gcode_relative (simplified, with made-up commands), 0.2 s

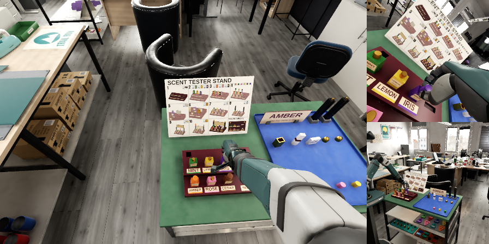R 139 562 109, 6 6 -100, 10 99 7, 11, tips 16 32 124, 22 57 124, 4 59 125. Base. Head 87 53. Camera -57 246 776, 3 61 -79, 100 -5 0

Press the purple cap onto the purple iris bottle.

G91 G1 X0.1 Y0.0 Z5.9 A0.0 B0.0 C0.0 S15.2
M100 (thumb) -0.8 -13.9 3.6
M100 (index) 0.7 9.0 2.6
M100 (middle) -0.3 7.3 1.7
